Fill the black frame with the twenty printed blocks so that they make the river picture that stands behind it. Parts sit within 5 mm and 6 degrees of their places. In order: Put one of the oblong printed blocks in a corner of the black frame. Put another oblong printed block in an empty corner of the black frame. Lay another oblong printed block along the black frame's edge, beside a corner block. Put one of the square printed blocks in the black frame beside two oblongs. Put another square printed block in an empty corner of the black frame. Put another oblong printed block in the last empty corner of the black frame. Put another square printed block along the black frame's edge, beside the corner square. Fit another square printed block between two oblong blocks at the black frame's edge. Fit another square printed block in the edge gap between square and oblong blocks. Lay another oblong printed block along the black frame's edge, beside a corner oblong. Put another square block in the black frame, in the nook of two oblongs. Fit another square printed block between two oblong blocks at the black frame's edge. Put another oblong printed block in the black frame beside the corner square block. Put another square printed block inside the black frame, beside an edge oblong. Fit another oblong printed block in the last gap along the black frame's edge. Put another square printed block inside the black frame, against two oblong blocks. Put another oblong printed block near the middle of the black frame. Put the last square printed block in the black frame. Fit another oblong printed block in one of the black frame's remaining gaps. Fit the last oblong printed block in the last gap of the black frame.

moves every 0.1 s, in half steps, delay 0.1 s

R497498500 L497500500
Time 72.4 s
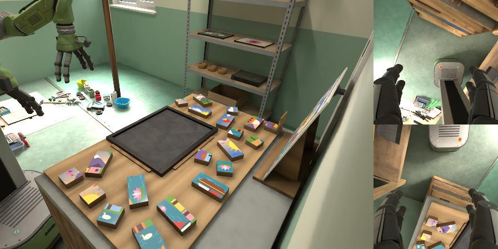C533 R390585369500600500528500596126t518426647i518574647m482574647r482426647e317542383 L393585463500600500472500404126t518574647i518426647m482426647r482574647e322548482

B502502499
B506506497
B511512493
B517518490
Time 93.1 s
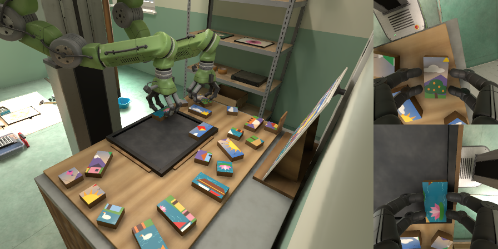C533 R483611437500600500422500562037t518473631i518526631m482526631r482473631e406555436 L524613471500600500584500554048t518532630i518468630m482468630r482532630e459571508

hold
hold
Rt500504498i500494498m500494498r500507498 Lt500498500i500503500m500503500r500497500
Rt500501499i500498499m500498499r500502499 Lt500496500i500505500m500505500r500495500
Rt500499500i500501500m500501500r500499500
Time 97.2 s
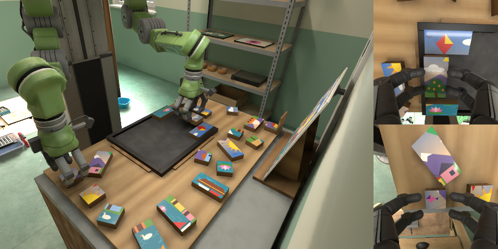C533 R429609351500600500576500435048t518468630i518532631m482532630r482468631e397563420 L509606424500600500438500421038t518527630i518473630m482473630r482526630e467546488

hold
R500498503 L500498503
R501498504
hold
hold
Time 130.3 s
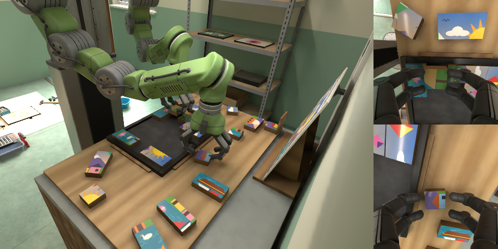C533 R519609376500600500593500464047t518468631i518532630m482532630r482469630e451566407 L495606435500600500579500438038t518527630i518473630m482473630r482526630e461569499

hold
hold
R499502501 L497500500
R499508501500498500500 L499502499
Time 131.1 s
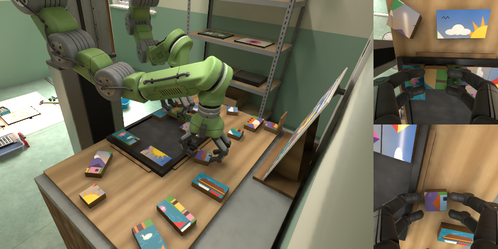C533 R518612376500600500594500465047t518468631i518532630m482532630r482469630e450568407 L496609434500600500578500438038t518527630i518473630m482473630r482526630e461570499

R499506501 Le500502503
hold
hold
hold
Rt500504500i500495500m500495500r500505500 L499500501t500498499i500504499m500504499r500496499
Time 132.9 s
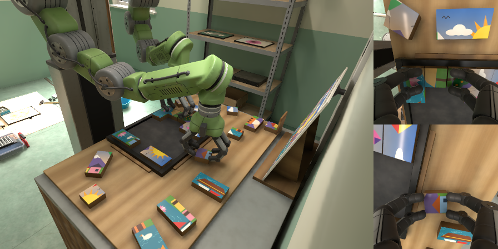C533 R518608376500600500594500467038t518473630i518527630m482527630r482474630e450566407 L496609434500600500579500438048t518532630i518468630m482468630r482532630e461569500

R467470506500450500500i500492497m500492497 L513488510500472500500
R452486508500424500500 L520496512500456500500
R442494509500406500500 L525498515500446500500
R438498510501400501500 L527500516500442500500
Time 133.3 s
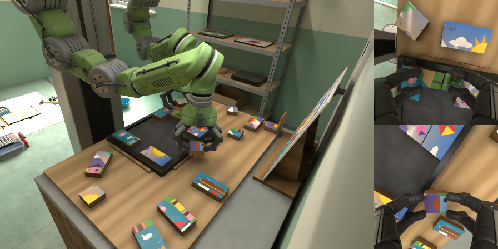C533 R510604377501600500599499514038t518473631i518527630m482527630r482474630e443567409 L500608437499600500593500463048t518532630i518468630m482468630r482532630e461566500

R439500512500398503500 L527498516500442500500e506504497
R439500512499398501500 L527500516501444499500
R438500510500398500500 L529498516500444497500
R438500510501400501500e470496509 L528500518500444500500e509504497
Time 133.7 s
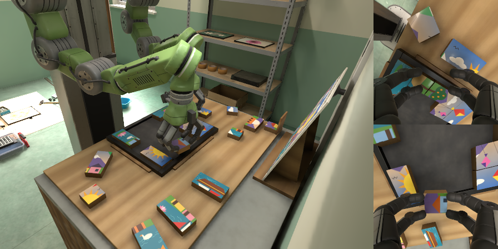C533 R499604379501600500571500570038t518473631i518527630m482527630r482474630e434566412 L505608439500600500600500497048t518532630i518468630m482468630r482532630e462566500

R439500512500400503500 L528498518500442500500
R440500510499400501500 L528498515501442499500
R438500510500398500500 L528498515501444499500e509500497
R438498510500398500500e469492514 L527500516500444500500e510504496
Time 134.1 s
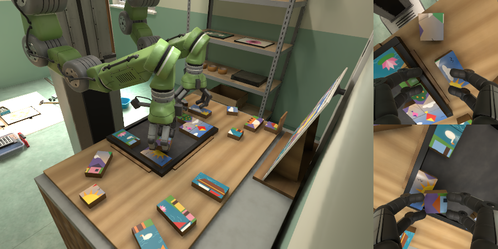C533 R486604381501600500508500600038t518473631i518527630m482527630r482474630e423566416 L511608443500600500592500538048t518532630i518468630m482468630r482532630e464566500

R439500512499400501500 L527500516499444499500
R440504510499400501500 L527502516500442500500
R446506510499410501500 L525504515501450499500e509504497
R457506508501430501500e469498516 L520510512501462499500e507510496
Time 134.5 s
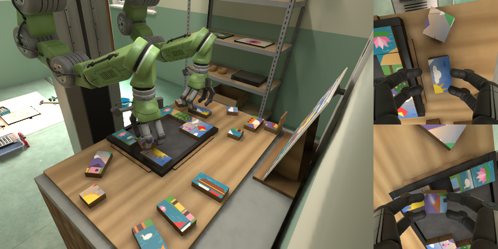C533 R474605383501600500441501581038t518473631i518527630m482527630r482474630e412566421 L517608446499600500570501572048t518532630i518468630m482468630r482532630e465566499

R473506504501456501500e483504508 L511510509500476500500e504510499
R489502503e494504503
L500500500499498499500
hold
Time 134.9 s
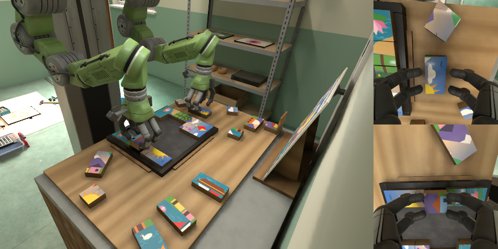C533 R469606383500600500422500562038t518473631i518527630m482527630r482474630e407566423 L519610447499600500559500581048t518532630i518468630m482468630r482532630e466567499

hold
hold
R499500501 L499504501
R501504501500498500500 L500508500
R501512501 L500510500
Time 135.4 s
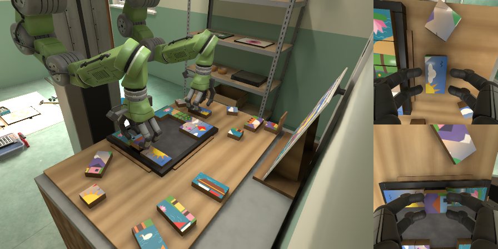C533 R469606384500600500422500562038t518473631i518527630m482527630r482474630e408566423 L519610447500600500559500581048t518532630i518468630m482468630r482532630e466568499

R499518501 L500510500
R497520500 L499512501
R497516497 L499510501
R497510500 L499506501
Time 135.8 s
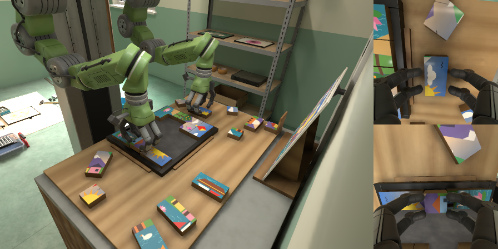C533 R470609383500600500421500562038t518473631i518527630m482527630r482474630e407568423 L520612447500600500559500581048t518532630i518468630m482468630r482532630e466569499

hold
R499500501
hold
Rt500503498i500494498m500494498r500506497 Lt500498500i500503500m500503500r500497500
Rt500501499i500498499m500498499r500502499 Lt500496500i500505500m500505500r500495500
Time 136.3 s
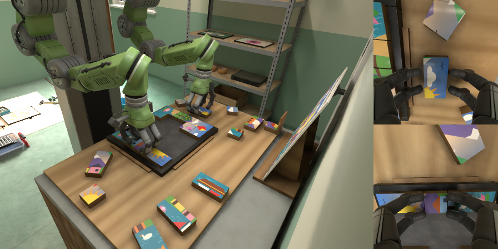C533 R470611383500600500421500562038t518473631i518527630m482527630r482474630e407569423 L520613447500600500559500581047t518532630i518469630m482468630r482532630e466570499

Rt500499500i500501500m500501500r500499500 Lt500496500m500505500
Rt500498500 Lt500494500i500505500m500505500r500495500
Rt500497500i500503500m500503500r500497500 Lt500499500i500501500m500501500r500500501
Rt500496500i500505500m500505500r500495500 Lt500498499i500504499m500503499r500497499
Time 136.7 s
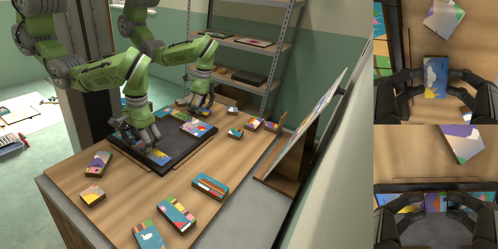C533 R470611383500600500421500562040t518471630i518528630m482528630r482472630e407569423 L520613447500600500559500581040t518528631i518472631m482472631r482528631e466569499

Lt500497499i500506498m500506498r500495498
Lt500497499
R499498501 L499498501
R499490501 L499480501i500504499m500504499
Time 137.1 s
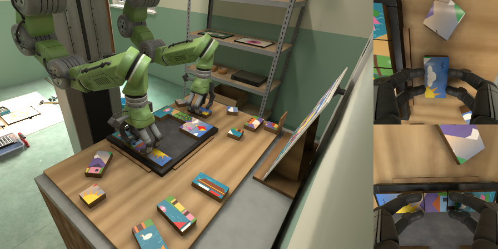C533 R470611383500600500421500562047t518468630i518532630m482532630r482468630e407569423 L520613447500600499559500581038t518527631i518474630m482474630r482527630e466569499

R496484499 L499462499500502500500i500505498r500495498
R492482486 L492454480500516500500t500496498m500505498r500494498
R484486469 L481464457500532500500i500507498m500506498r500493498
R473492443 L469478419500558500500t500495498i500507497m500507497
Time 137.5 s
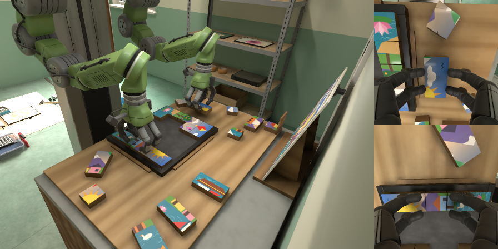C533 R469608381500600500421500562048t518468630i518532630m482532630r482468630e407567423 L519606444500600500565500576038t518527631i518474630m482474630r482527630e467566498

R462498423500502500500 L460490389500580500500
R457500411 L457498375500590500500e521490424
R455500410 L456500373500592500500e516484421
R455498410497502500500 L453498373500592500500
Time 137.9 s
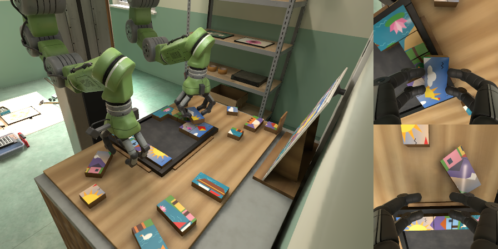C533 R460608363500600501422499562048t518468630i518532630m482532630r482468630e409565417 L510605418500600501597500523038t518527631i518474630m482474630r482527630e472562482

R457498411497504500500 L453498376497592500500
R457498411 L453498376497592500500
R458502416 L457502380497590500500
R466506433 L464504399497574500500
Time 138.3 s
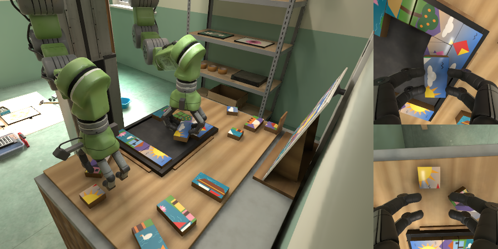C533 R453608347500600501423500564048t518468630i518532630m482532630r482468630e410564410 L502605396500600502594501467038t518527631i518474630m482474630r482527630e474561467

R476508451497502500500 L473506429497554500500
R486504477 L487504466497528500500
L496500493497510500500
R500496506
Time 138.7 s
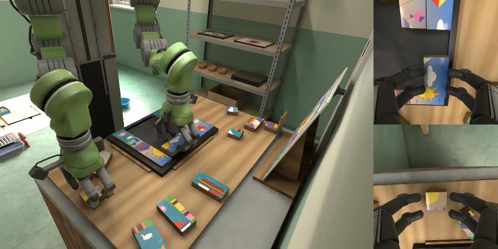C533 R448609337500600500423500564048t518468630i518532630m482532630r482468630e411564403 L497606383500600501579501438038t518527631i518474630m482474630r482527630e474559454

L501498504497500500500
L501498501
R500500500
hold
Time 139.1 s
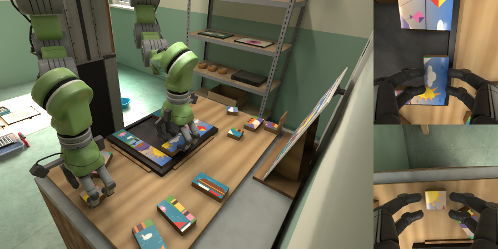C533 R448609337500600500423500564048t518468630i518532630m482532630r482468630e411564403 L497606383500600500578500438038t518527631i518474630m482474630r482527630e474559455

hold
L501496504
hold
hold
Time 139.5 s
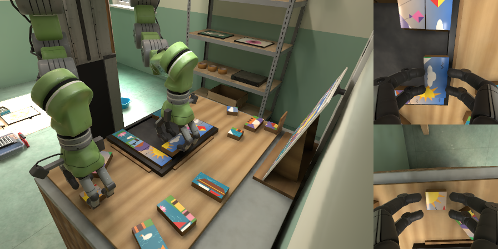C533 R448609337500600500423500564048t518468630i518532630m482532630r482468630e411564403 L498606383500600500579500438038t518527631i518474630m482474630r482527630e474559455

hold
R500502503 L499500501
R499508504 L499504501
R500510506 L497510503
R501510504 L497518503
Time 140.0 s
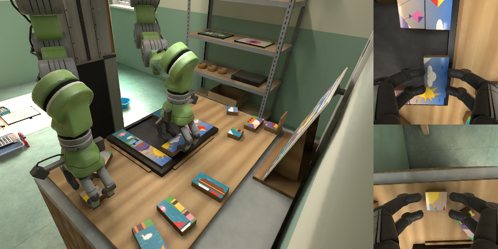C533 R448611338500600500423500564048t518468630i518532630m482532630r482468630e411565404 L498607383500600500578500438038t518527631i518474630m482474630r482527630e474559455

R500510503 L499522501
R500510503 L501522499
R500506503 L501512499
hold
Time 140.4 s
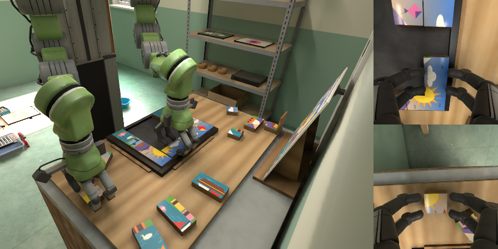C533 R448613338500600500423500564048t518468630i518532630m482532630r482468630e411566404 L498611382500600501578500438038t518527631i518474630m482474630r482527630e474561454

R500498503500500500500
hold
hold
R499498501
hold
L499500504
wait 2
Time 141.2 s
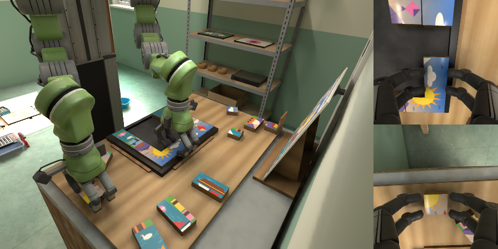C533 R448613338500600500423500564048t518468630i518532630m482532630r482468630e411566404 L498611382500600500579500438038t518527631i518473630m482473630r482527630e474561455

hold
Rt500504500i500495500m500495500r500505500 Lt500497499i500504499m500504499r500496499
Lt500499500i500501500m500501500r500499500
Rt500504500 Lt500501500i500499500m500499500r500501500
Rt500505500i500496500m500496500r500505500 Lt500502500i500498500m500498500r500502500
Rt500501500i500499500m500499500r500501500 Lt500503500i500497500m500497500r500503500
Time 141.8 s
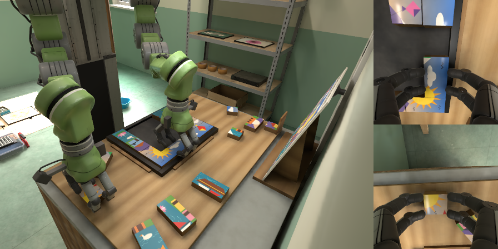C533 R448613338500600500423500564040t518472630i518528630m482528630r482472630e411566404 L497611382500600500579500438038t518527631i518473630m482473630r482527630e474561455

Rt500502499i500496499m500496499r500504499 Lt500504500i500496500m500496500r500504500
Ri500495498m500495498r500504498 Lr500504500
Rt500502499
R500490503 L499492501i500499500m500498500
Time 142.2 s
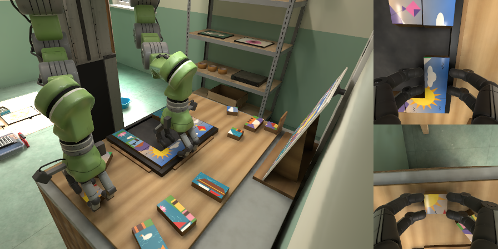C533 R448613338500600500423500564038t518473630i518527630m482527630r482474630e411566404 L497612382500600500578500438046t518531631i518470630m482470630r482531630e474561455

R500468503t500503499i500495499m500495499r500505499 L499482501i500499500
R504454507t500504498i500494498m500494498r500506498 L507476510500498500500
R512456519i500493498m500493498r500507498 L519480529500496500500
R525470537t500505498r500508497 L540488553500490500500
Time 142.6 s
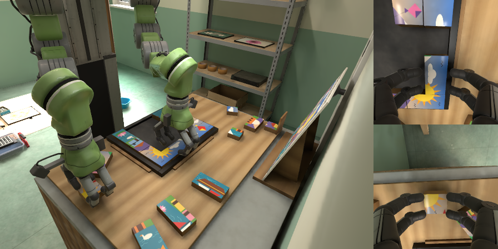C533 R449607338500600500423500564038t518473630i518526630m482527630r482473630e411562404 L498608383500600500579500439048t518532631i518468630m482468630r482532630e474560456

R540484556 L562494579500484500500
R550494566m500492497 L576498593500480500500e520522558
R552500572501498501500i500492497 L579500599500478500500e520522558
R552500569 L579498599500478500500e522518554
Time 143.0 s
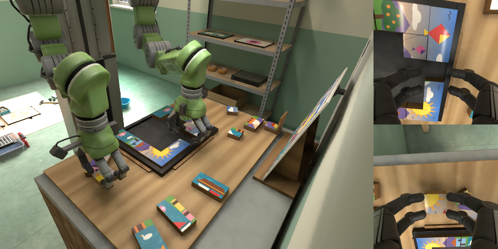C533 R456604347500600499423500564038t518473630i518527630m482527630r482474630e412562408 L509607396500600500585500447048t518532631i518468630m482468630r482532630e477563465

R551498568 L580498598501478499500
R551498568 L580500598503480500500
R552498569501498499500 L577498598503480500500
R551500570 L579498599501478499500
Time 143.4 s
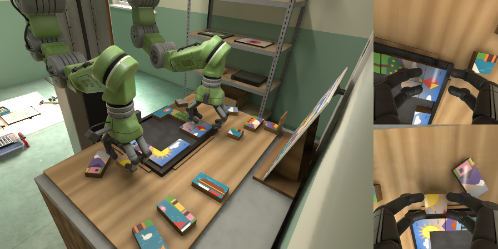C533 R468604363500600500423500563038t518473630i518527630m482527630r482474630e414563414 L527607419500600500592500462048t518532631i518468630m482468630r482532630e482566478

R550500569 L577498598501478499500
R551498568500498500500 L579500596500478500500
R551500568 L579502596500480500500
R544504560 L569506586501482499500
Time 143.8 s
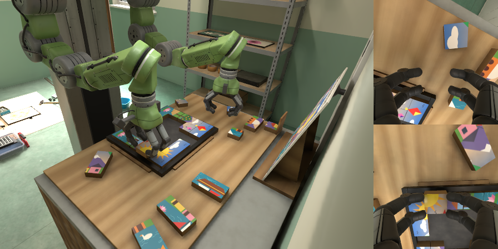C533 R478604375499600500422500563038t518473630i518527630m482527630r482474630e417564417 L542607436500600500597500475048t518532631i518468630m482468630r482532630e485567484

R533506546e513500510 L551510568501486499500
R519506529e506496506 L532508542501490499500
R507502513 L512502519
R500500503
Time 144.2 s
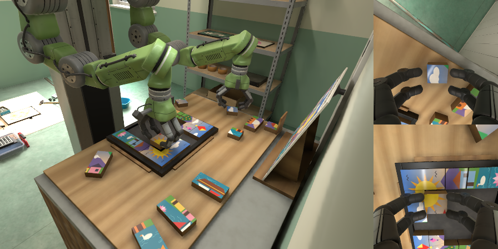C533 R485606385499600500422499562038t518473630i518527630m482527630r482474630e419564419 L553609451499600500599501485048t518532631i518468630m482468630r482532630e490567489

hold
hold
hold
hold
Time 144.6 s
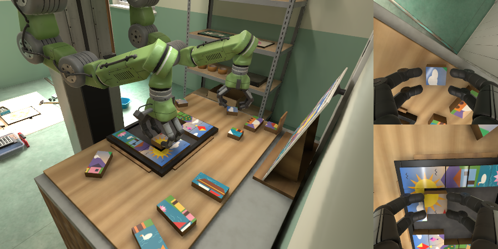C533 R486606386499600500422499562038t518473630i518527630m482527630r482474630e419564419 L554609451500600500599500486048t518532631i518468630m482468630r482532630e490567489

L499498499
hold
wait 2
R497500500 L497502500
R496502501 L497508500
